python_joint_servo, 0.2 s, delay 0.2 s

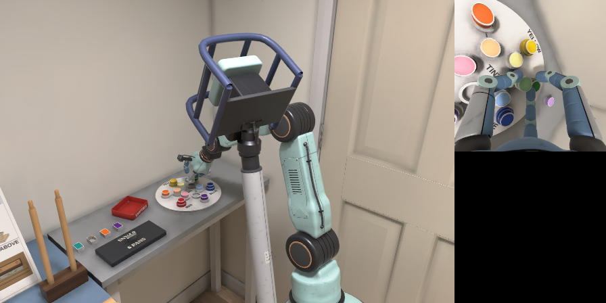R joints -12 0 110 5 16 49, 569 123 62, 62 19 -76, 62 -72 32, 27, tips 0 -22 147, 16 9 145, -20 13 146. Torso joints 16. Base. Camera -656 670 787, 78 -46 -42, -51 -86 0
arm.servo_j([-0.206, -0.004, 1.921, 0.081, 0.284, 0.864])
arm.gripper.move(0.027)
arm.move_thumb(0.000, -0.022, 0.147)
arm.move_index(0.016, 0.009, 0.145)
arm.move_middle(-0.020, 0.013, 0.146)
torso.move(0.016)
base.move(0.000, 0.000, 0.000)

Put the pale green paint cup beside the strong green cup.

arm.servo_j([-0.200, 0.018, 1.943, 0.114, 0.242, 0.828])
arm.gripper.move(0.013)
arm.move_thumb(0.000, -0.020, 0.145)
arm.move_index(0.017, 0.010, 0.145)
arm.move_middle(-0.017, 0.009, 0.145)
